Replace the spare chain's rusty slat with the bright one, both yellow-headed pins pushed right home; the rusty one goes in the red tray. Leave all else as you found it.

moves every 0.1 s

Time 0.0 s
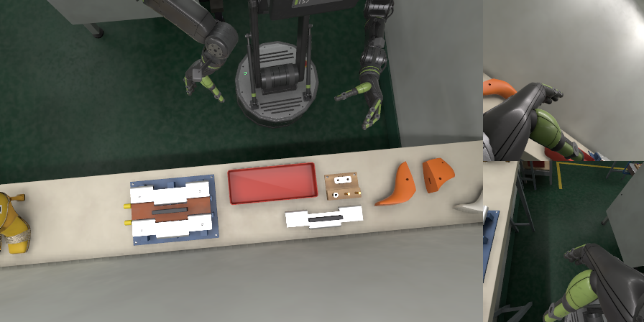C584 R469705324516588455412533533096t515488623i521606624m504606625r487607622l472604602e429635381 L584703313421497438441533574096t515512623i521394624m504394625r487393622l472396602e628743427

R501499500 L501499500
B500498500
B501494500
B503488499
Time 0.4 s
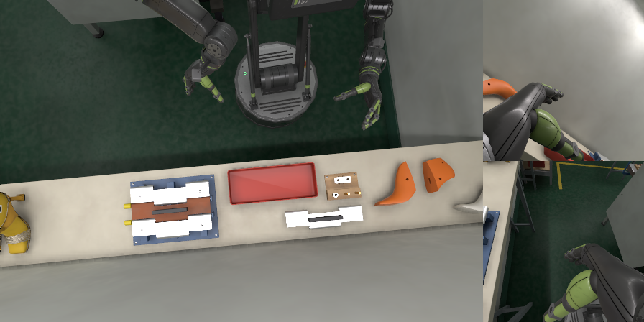C584 R468704324515588455412533533096t515488623i521606624m504606625r487607622l472604602e428635381 L583702313421497438441533574096t515512623i521394624m504394625r487393622l472396602e627743426

L499500500 B505481498
B507475498
B508469498
B509464498
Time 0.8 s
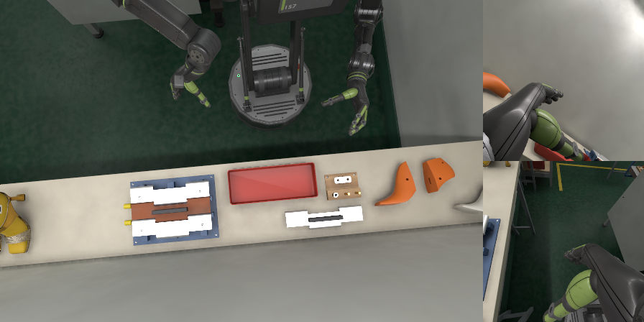C584 R457705319515588455412533534096t515488623i521606624m504606625r487607622l472604602e418635377 L572703308421497439442533574096t515512623i521394624m504394625r487393622l472396602e618743422

B510459497
B511455496
B512451496
B513447496
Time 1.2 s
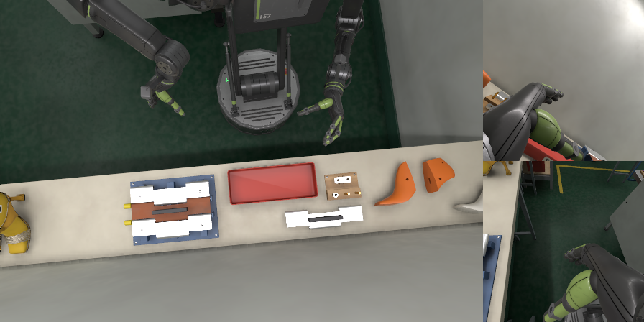C584 R437705312515588455412533535096t515488623i521606624m504606625r487607622l472604602e400635370 L551703299420497440442533575096t515512623i521394624m504394625r487393622l472396602e600743413

B513443496
B514440496
B515438496
B515437495
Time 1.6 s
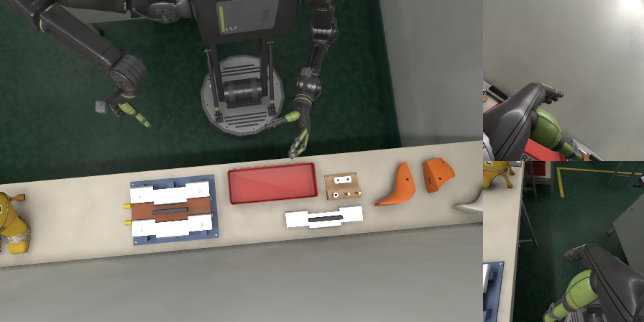C584 R410705303514588454413533536096t515488623i521606624m504606625r487607622l472604602e375635362 L525703289419497441443533575096t515512623i521394624m504394625r487393622l472396602e575743402

B515436495
B516436495
B516436495
B515437495
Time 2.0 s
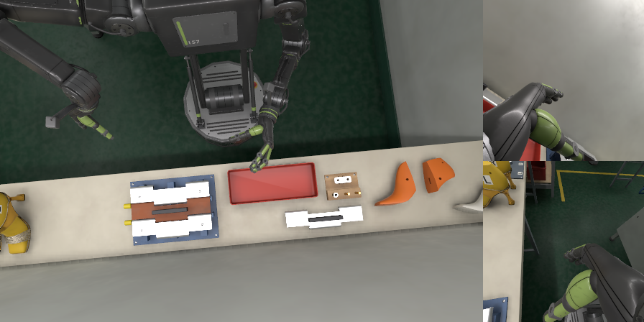C584 R382705294514588454413533537096t515488623i521606624m504606625r487607622l472604602e348635353 L497703278419497442445533576096t515512623i521394624m504394625r487393622l472396602e549743391

B515438496
B515440496
B514443496
B513446496
